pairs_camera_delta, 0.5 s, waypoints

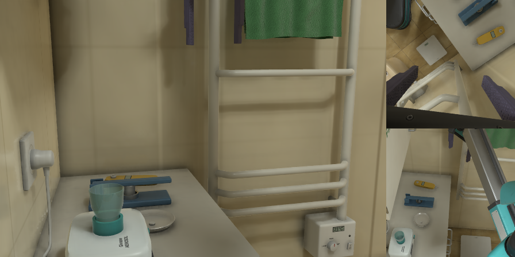R 51 -230 973, 0 98 17, -85 -9 51, 128. Camera 331, 0 -99 -17

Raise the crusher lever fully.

position x=+8 y=+41 z=-61 rotation rx=-7.0 ry=+5.4 rz=+10.9 grip=-20
